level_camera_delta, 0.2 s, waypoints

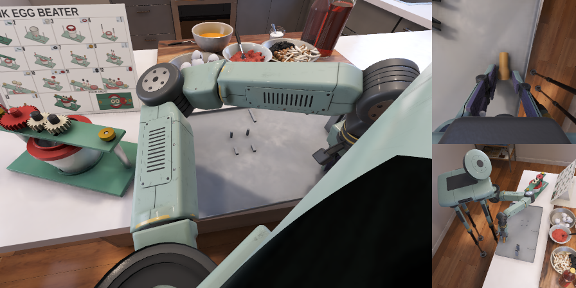R 296 394 243, 24 97 9, 33 0 -94, 32. Base. Head -40 50. Camera 423, 0 77 64, 100 0 0

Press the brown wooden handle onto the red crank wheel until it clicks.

R500500500499500500468 B500500500
